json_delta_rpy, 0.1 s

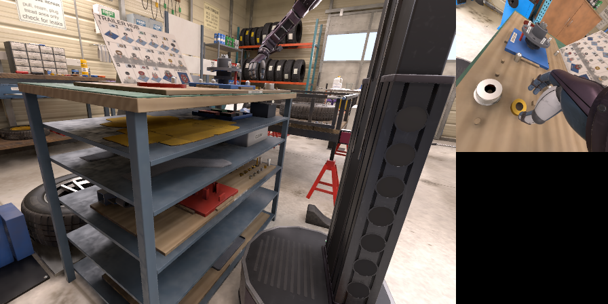R 348 -444 932, -11 8 -99, 58 82 0, 46, tips 12 10 104, 20 69 105, 5 69 105, -8 34 55, -18 33 50. Base. Camera 131 707 891, 28 -91 -30, -95 -31 5

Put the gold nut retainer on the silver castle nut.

{"arm": {"position": {"x": -0.1, "y": 0.5, "z": -5.8}, "rotation": {"roll": -0.1, "pitch": -0.2, "yaw": 0.2}}}
